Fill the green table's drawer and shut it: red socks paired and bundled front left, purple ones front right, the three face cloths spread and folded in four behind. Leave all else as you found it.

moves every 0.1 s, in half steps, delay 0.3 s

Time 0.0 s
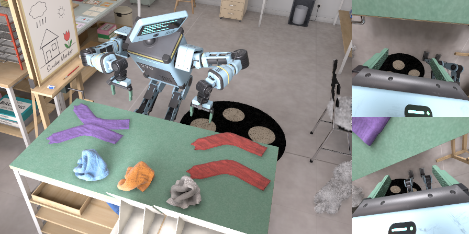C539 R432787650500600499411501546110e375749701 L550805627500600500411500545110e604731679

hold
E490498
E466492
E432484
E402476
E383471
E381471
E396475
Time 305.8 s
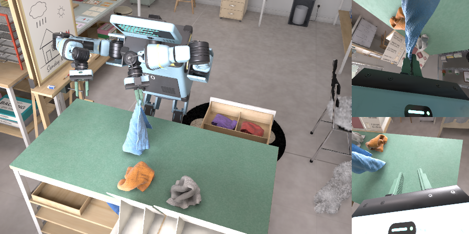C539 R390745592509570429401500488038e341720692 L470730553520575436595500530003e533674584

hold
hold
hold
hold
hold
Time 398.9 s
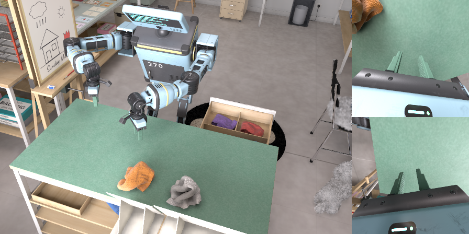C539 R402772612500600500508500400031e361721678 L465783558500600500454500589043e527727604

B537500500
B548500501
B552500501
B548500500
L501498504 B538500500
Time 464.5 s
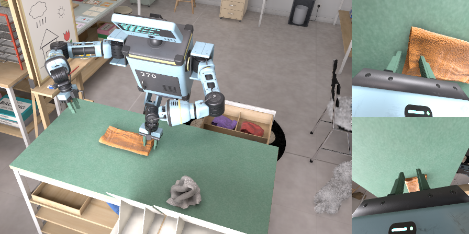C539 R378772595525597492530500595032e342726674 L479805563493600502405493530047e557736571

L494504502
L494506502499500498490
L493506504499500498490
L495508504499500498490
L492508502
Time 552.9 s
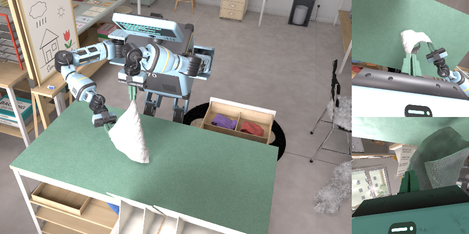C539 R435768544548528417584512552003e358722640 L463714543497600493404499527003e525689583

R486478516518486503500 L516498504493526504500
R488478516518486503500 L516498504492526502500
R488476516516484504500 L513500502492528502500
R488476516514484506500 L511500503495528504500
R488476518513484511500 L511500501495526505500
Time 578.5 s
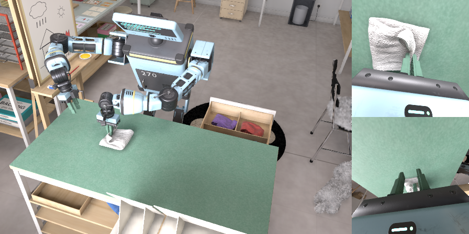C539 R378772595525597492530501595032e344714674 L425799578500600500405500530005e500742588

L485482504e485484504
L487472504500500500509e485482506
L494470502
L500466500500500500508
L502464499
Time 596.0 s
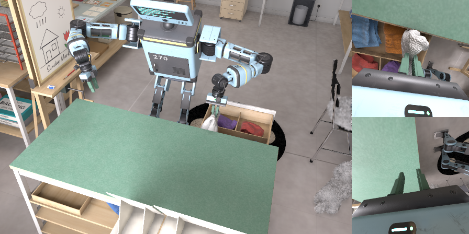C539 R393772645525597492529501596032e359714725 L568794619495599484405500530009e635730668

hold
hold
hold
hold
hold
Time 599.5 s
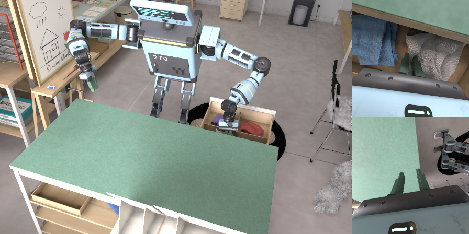C539 R393772645525597492529501596032e359715725 L593829607509596474405516526009e634737668

L502500499500500500510
L502498499500500500523
L504492499
L502482501500500500509
L503466503
L502454508501500504500
L505450509502502506500
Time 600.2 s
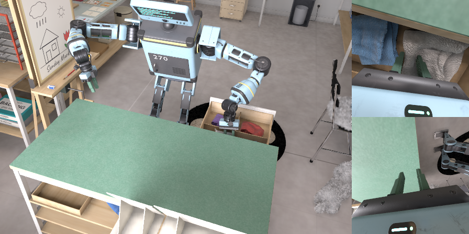C539 R393772645525597492529501596032e359715725 L593829607509596474405516526032e634737668

L502452508502502506500
L500454506504502505500
L502452506504502505500
L503452503504502507500
L504452501506502507500
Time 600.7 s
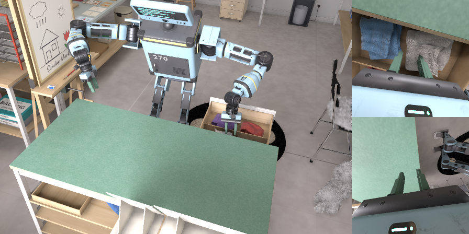C539 R393772646525597492529501596032e359715725 L594816609505597475404512527039e638731674

L506454500505502505500
L508454500505500505500
L510452497508500506500
L512454497508502506500
L510464497
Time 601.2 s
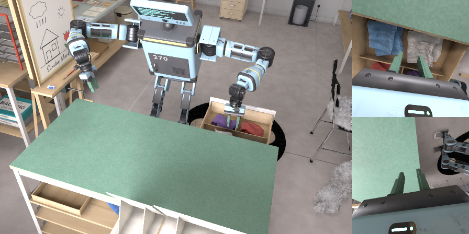C539 R393772645525597492529501596032e359715725 L595802610499598479404506529039e640727679

L506474498503500503500
L504486501
hold
L500500500
hold
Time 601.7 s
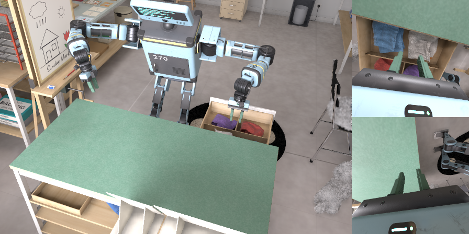C539 R393772645525597492529501596032e359715725 L597793609495598483404500529039e641725681

hold
hold
L500502500
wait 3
L508508500502500499500
L520514499
L529522498504502501500
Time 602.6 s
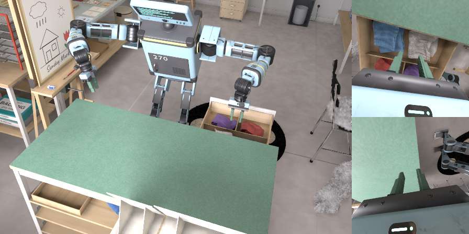C539 R393772645525597492529501596032e359715725 L597792609495599484404500529039e641725681

L535530499508502500500
L536534496508500500500
L534536497506500500500
L531536498506500498500
L527536499508500498500
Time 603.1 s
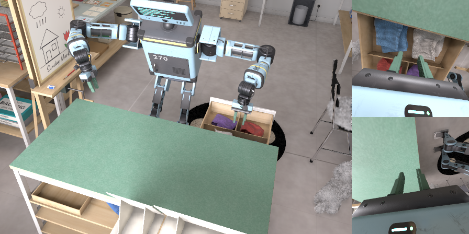C539 R393772646525597492529501596032e359715725 L603797609495599487405499530039e641725681

L523538500508500500500
L519540501506502500500
L517542502506502500500
L515542500507500502500
L513544501507500502500
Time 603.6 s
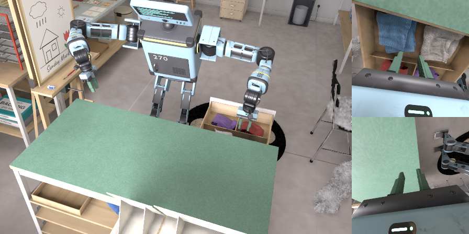C539 R393772645525597492529501596032e359715725 L612807608495600494405497530039e640727679

L511544501504500501500
L507536502504500501500
L503526503
L500514500
L500506500500500500500
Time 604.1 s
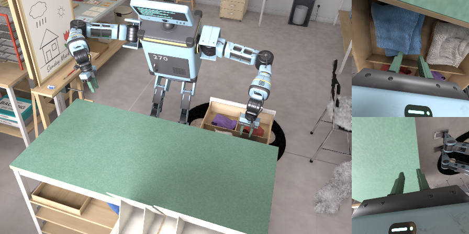C539 R393772645525597492529501596032e359715725 L616819609494600500405494530039e638731675

hold
hold
L502506499
L502514499501500502500
L502522499
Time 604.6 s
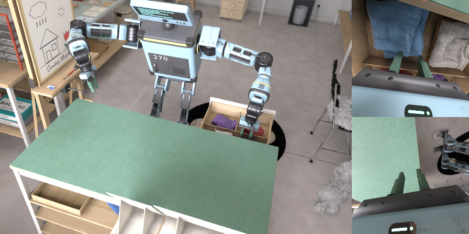C539 R393772645525597492529501596032e359715725 L616823609494600502405493530039e637732673

L502528499501500502497
L500530500
L502530501502498501500
L502532499
L502530499501500502500
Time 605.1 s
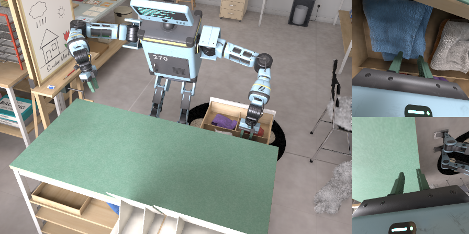C539 R393772645525597492529501596032e359715725 L617827609493600502405492530039e637734672

L502524501
L500518500501500502497
L501512502
hold
hold
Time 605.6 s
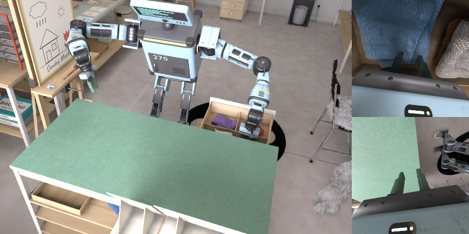C539 R393772645525597492529501596032e359715725 L617835609491600503405491530036e635738669

hold
L499508502
L501506502502500501493
L502506501
L502506501501500502492
L504506501
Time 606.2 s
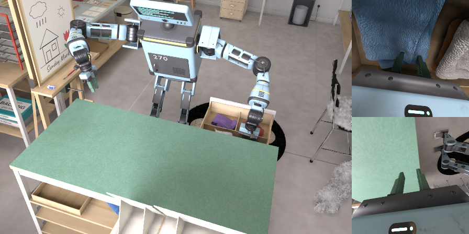C539 R393772646525597492529501596032e359715725 L618835609491600503405491529033e635738669

L506506500502502499492
L508506500
L506506500501500502494
L508504500
L510506499
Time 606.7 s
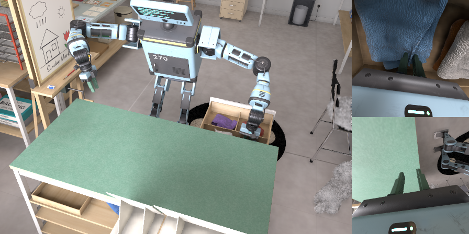C539 R393772646525597492529501596032e359715725 L619835609491600503405491530013e635738669

L512508497
L510506497501500498500
hold
L504506501
hold
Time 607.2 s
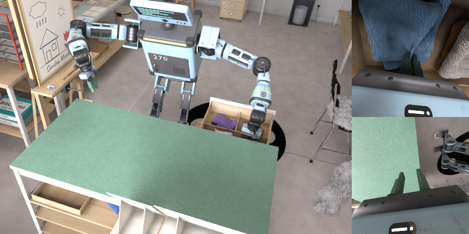C539 R393772646525597492529501596032e359715725 L621835608490599503405489530008e635738669

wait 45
L502502501
L502496501499500496500
L501490502498500494500
L498484501498500494500
L498484501498500494500
L498488501499500496500
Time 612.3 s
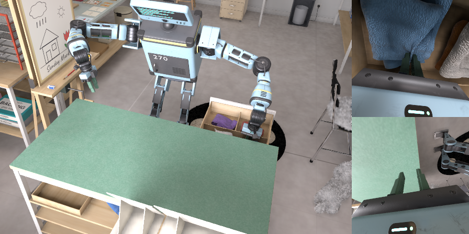C539 R393772645525597492529501596032e359715725 L621834608491600503405491530007e635738669

L498494501
hold
hold
L500500500500500500506
hold
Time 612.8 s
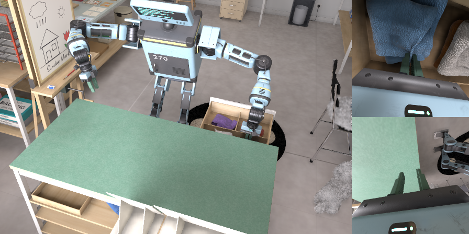C539 R393772645525597492529501596032e359715725 L621831608495600502405495530007e636736671

hold
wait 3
L498498501500500500507
L494498502
hold
hold
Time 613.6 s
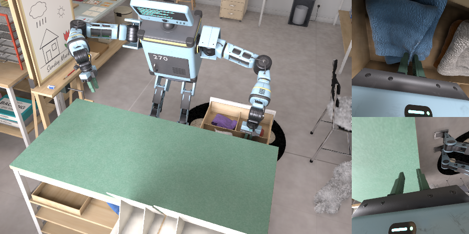C539 R393772645525597492529501596032e359715725 L620831608495600502405495530013e636736671

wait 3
L504500499500500500480
L508500498
L506500498
hold
hold
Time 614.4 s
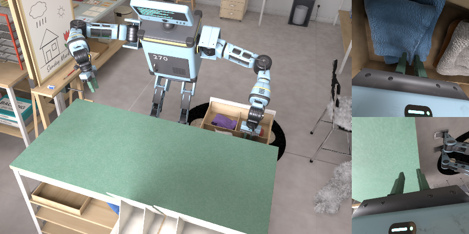C539 R393772645525597492529501596032e359715725 L620831608495600502405495530019e636736671

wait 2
L496500501498498499500
L492498502497496497500
L488496503499494496500
L484496502499494496500
L482498503498492494500
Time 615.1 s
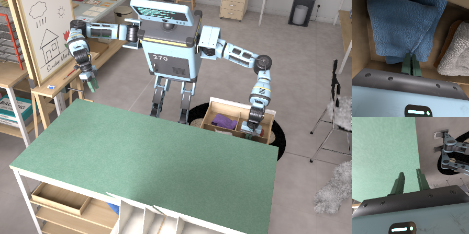C539 R393772645525597492529501596032e359715725 L621831608495600501405495530003e636736671

L482498503498492494500
L482500503498492494500
L482500503498492494500
L480502503499494496500
L482502503499494496500
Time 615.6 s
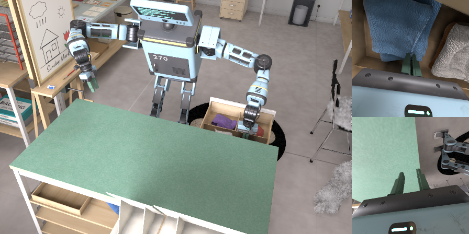C539 R393772645525597492529501596032e359715725 L616830609500600499403500523003e636735671

L487504504499494496500
L490504503501496496500
L494502502501498498500
hold
hold
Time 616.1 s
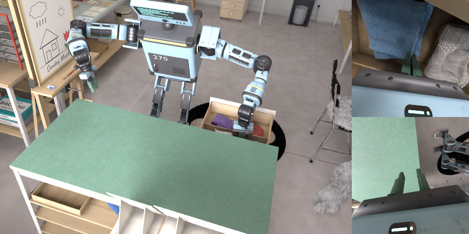C539 R393772645525597492529501596032e359715725 L612830610504600498402504518003e636736670

L498504501500500500510
L496506501500500500524
L490498503
L485482504498500501509
L487468504
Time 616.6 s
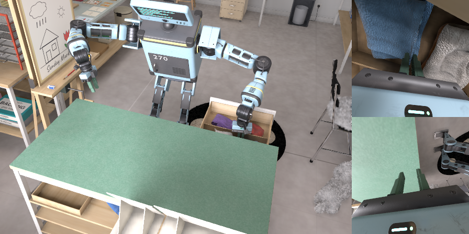C539 R393772645525597492529501596032e359715725 L610831610505600499401505516015e635737670

L491460505497502503500
L493458504495504505500
L495458504495504505500
L496458501493506506500
L498458501493506506500
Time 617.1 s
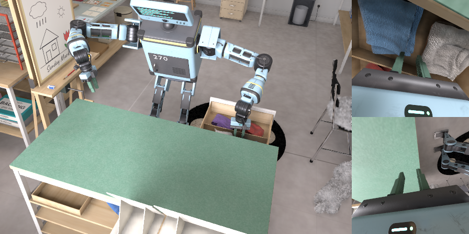C539 R393772645525597492529501596032e359715725 L607824611504600497402504517032e637734672

L496458501493504504500
L494458502493504504500
L494458502491506505500
L492458500490506503500
L490458501490506503500
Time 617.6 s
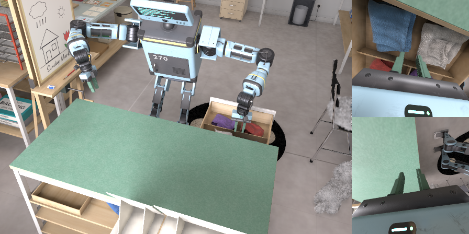C539 R393772645525597492529501596032e359715725 L606812612499599490402501521032e640728678

L490460501490506503500
L488460501490506503500
L488460501490504503500
L490468503494504502500
L492478502496504501500
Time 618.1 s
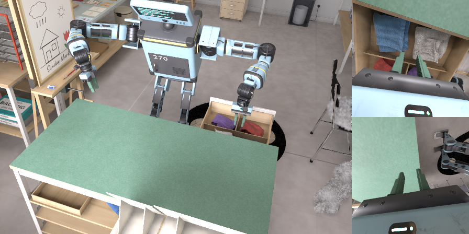C539 R393772645525597492529501596032e359715725 L603801612495598481404500527032e642723684

L496490501
hold
L500500500
hold
L498500499498500501500
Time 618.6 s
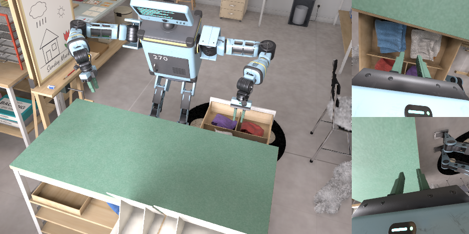C539 R393772645525597492529501596032e359715725 L601795612493597477405500530032e642721688

L484504502492500502500
L467512507487500506493e502504508
L452518507479500506500
L441522504473500507495
L437526503472500510500
L440528500470500510494
L449528495470500510500
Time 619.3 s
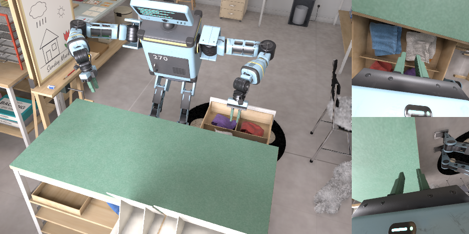C539 R393772645525597492529501596032e359715725 L594797613490594467405501530025e643721689

L454528492472500510500
L459530488479500508500
L462534482489500505500
L467538470
L469540463
